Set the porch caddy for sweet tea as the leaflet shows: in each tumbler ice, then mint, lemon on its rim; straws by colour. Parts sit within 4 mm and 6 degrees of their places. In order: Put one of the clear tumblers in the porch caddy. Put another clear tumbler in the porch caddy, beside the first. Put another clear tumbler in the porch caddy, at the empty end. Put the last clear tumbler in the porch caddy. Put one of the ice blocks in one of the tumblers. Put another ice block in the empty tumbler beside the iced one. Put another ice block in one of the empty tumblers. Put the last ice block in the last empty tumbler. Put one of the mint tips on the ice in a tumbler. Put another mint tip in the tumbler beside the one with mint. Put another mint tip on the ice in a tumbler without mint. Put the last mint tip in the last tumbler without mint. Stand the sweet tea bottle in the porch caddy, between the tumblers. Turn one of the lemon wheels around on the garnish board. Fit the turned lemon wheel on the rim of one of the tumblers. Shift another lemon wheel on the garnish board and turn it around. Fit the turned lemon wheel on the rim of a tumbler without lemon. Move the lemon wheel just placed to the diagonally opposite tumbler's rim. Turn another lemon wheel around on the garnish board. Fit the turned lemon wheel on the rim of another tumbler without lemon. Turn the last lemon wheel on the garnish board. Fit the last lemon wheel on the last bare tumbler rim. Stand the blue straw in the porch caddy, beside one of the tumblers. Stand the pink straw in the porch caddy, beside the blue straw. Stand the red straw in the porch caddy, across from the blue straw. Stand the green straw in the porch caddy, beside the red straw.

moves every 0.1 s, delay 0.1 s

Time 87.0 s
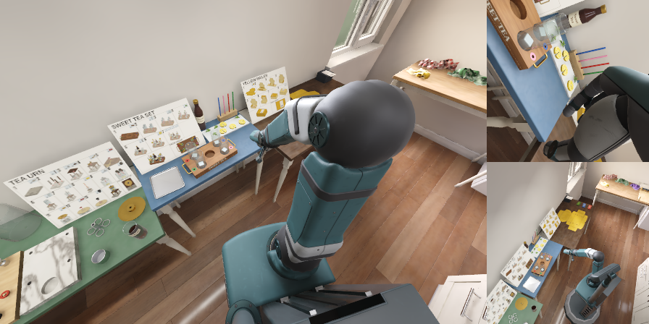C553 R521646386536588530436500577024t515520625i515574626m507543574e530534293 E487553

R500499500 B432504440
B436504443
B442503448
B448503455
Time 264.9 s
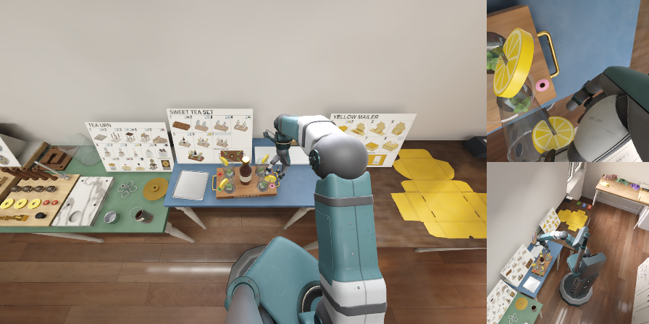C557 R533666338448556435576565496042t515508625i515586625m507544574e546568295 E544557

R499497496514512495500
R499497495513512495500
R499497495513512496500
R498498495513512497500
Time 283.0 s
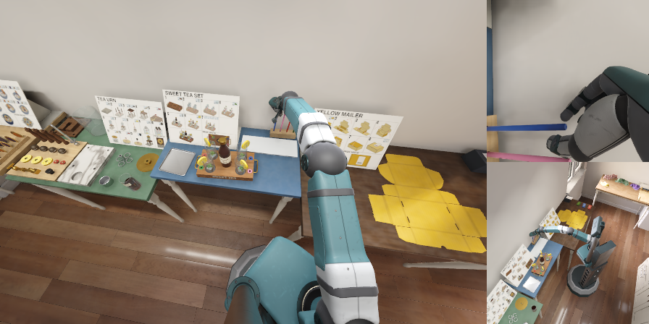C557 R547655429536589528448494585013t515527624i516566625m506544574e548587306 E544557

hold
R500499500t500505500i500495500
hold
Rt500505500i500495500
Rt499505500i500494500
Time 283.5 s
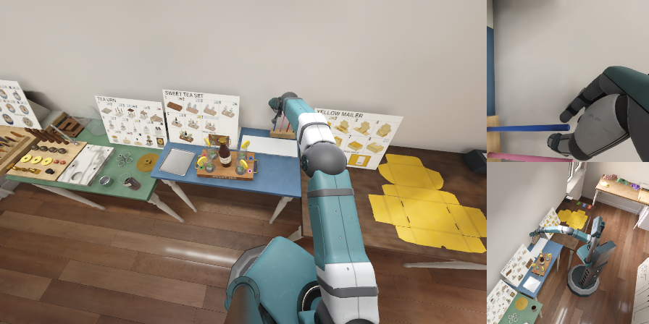C557 R547655429536589528448494585008t515530624i516563626m506544574e548587306 E544557

Ri500495500
Rt500504500i501494500
Rt500505500i501494500
Rt500505500i501494500
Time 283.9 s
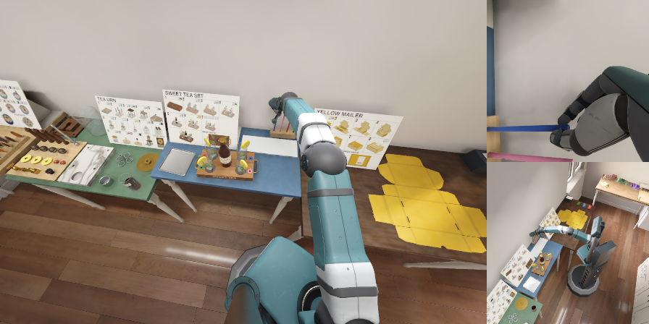C557 R547655429536589528448494585000t515535625i516556626m506544574e548587306 E544557

Rt501503499i501496498
Rt501507497i501492496m500500498
Rt502512495i502490495m500500497
Ri501491496m500500497
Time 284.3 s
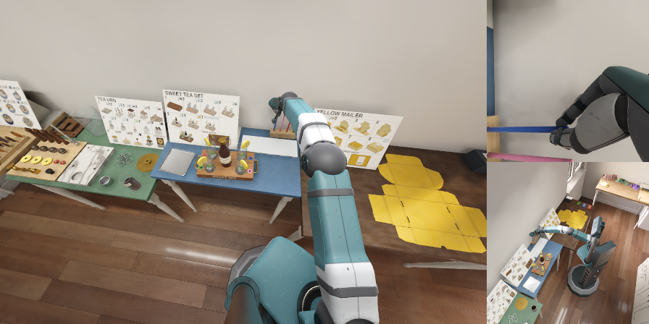C557 R546655429536589528448494585000t515535625i517554626m506544574e548587306 E544557

Rt502513496i502489496m500500497
Rt501511497m500500497
hold
Rm500500497
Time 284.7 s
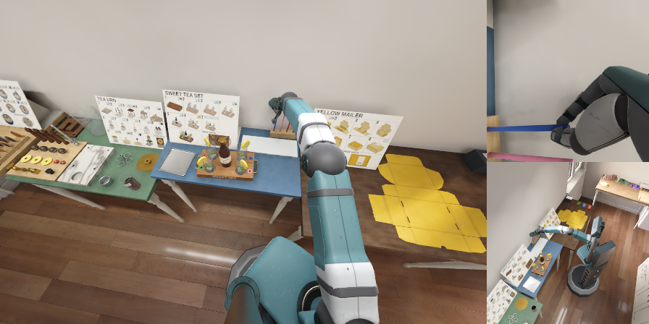C557 R547655429536589528448494585000t515537624i517555626m506544570e548587306 E544557

hold
R500499500m500500497
R500493500
R500487500m500500497
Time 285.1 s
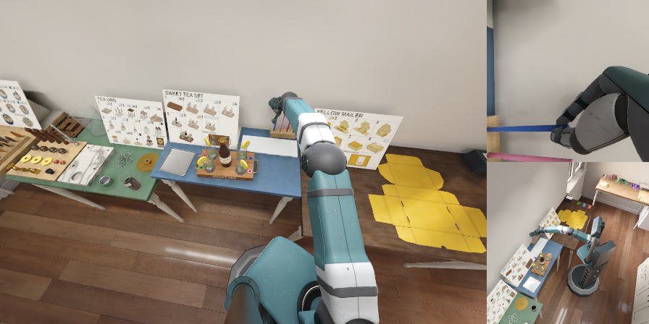C557 R546654429536589528448494585000t515537624i517554626m506544566e548587306 E544557

R500482499
R500481499
R500482500m500501499
R500483500
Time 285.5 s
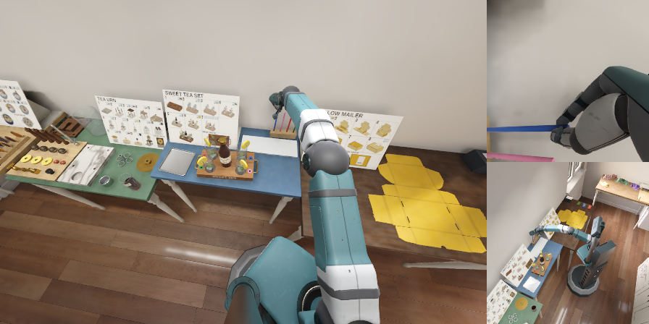C557 R546647429536589528448494585000t515537624i517554626m506544564e548585305 E544557

R500481500
R500479499
R499477496
R496478492499499500500
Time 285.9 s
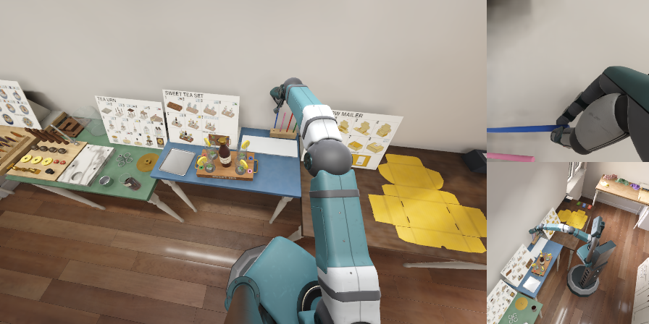C557 R546638429536589528448494585000t515537624i517554626m506545563e548581303 E544557

R490482483500498500500
R484490474500497500500
R479497464500497500500
R476502458499496500500
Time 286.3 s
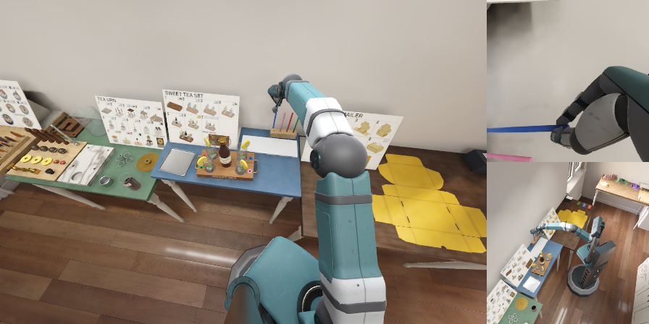C557 R541633421535589529445494584000t515537624i517554626m506545563e547571298 E544557

R474506455499495500500
R473508454499495500500
R472509454499495500500
R473509454499495500500
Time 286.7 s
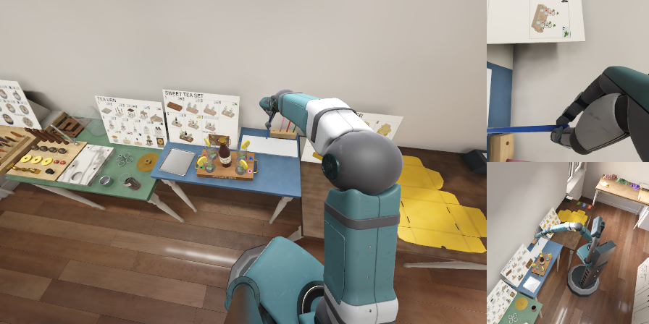C557 R530636402533589532440494580000t515537624i517554626m506545563e544556285 E544557

R473509456499495500500
R475508459499495500500
R479507465499495500500
R483506473499496500500
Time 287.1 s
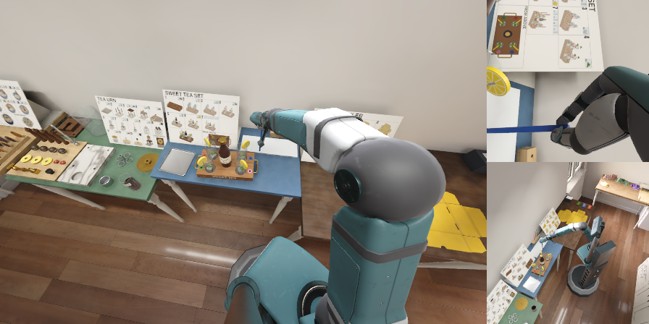C557 R519639384531589534434494575000t515537624i517554626m506545563e541547274 E544557

R486506484t502512497
R488506493500498500500
R488509499500498500500
R487510500500498500500
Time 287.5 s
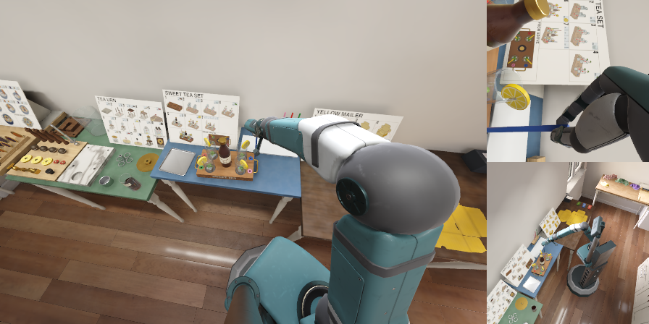C557 R514642378529589535431494572000t515537625i517555626m506545563e540545271 E544557

R487510501500498500500
R490508500500498500500
R494505500
hold
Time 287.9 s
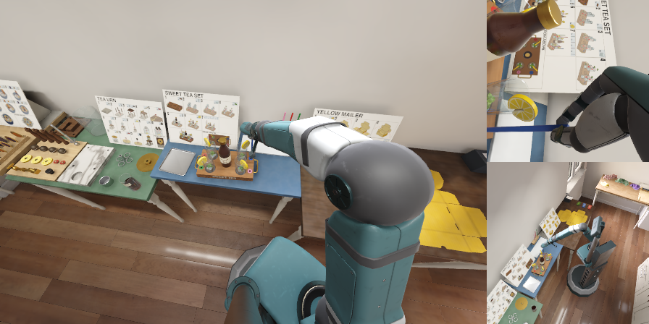C557 R509646378528589536429494570000t515537625i517555626m506545563e537547273 E544557

hold
hold
R500501499501500500500
R501503499502500500500
hold
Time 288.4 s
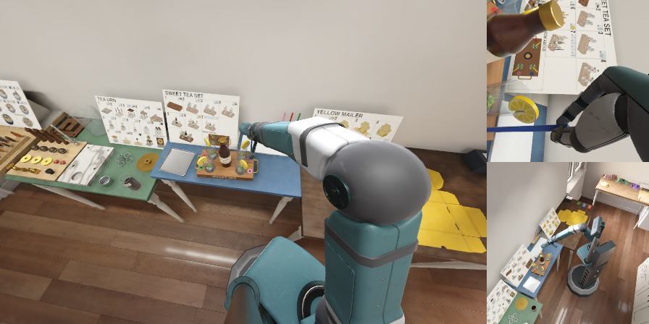C557 R509646378528589537428494570000t515537625i517555626m506545563e537547273 E544557

hold
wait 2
R500501500
R500502500
R500503500
